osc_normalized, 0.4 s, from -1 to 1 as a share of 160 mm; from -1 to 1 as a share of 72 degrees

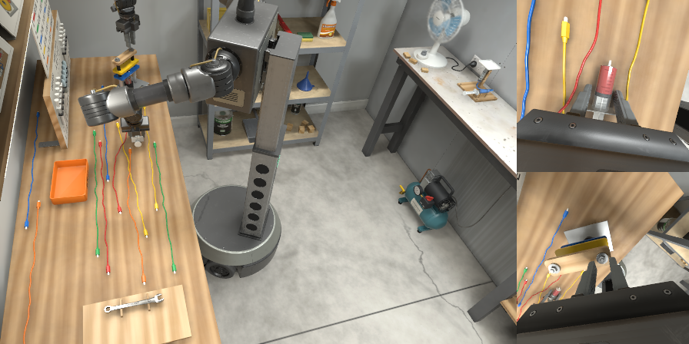R 614 -200 1082, 0 0 -100, -18 -98 0, 24. L 444 156 867, 16 -30 -94, -89 -46 0, 40. Base. Camera -222 1304 2050, 7 -68 -73, -97 -22 12

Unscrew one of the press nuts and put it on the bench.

[0.004, 0.003, -0.095, 0.000, 0.001, 0.007, 0.56, 0.000, 0.000, 0.000, 0.000, 0.000, 0.000, 0.27, 0.000, 0.000, 0.000]
